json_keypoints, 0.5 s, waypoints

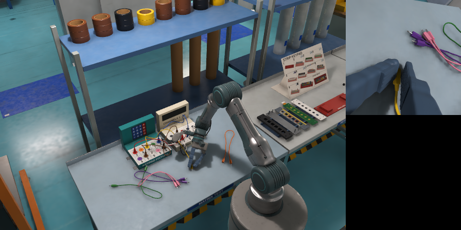R 467 97 20, -40 64 -66, 68 69 25, 10. Base. Camera -483 817 1347, 65 -42 -63, -57 -82 -3
{"arm": {"points": [515.4, 20.1, 99.2, 457.1, 86.5, 16.7, 477.4, 107.0, 24.2]}, "base": [0.0, 0.0, 0.000]}

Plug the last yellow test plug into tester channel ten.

{"arm": {"points": [499.6, 31.4, 99.2, 435.1, 92.2, 17.0, 453.5, 114.4, 24.3]}, "base": [0.0, 0.1, 0.000]}
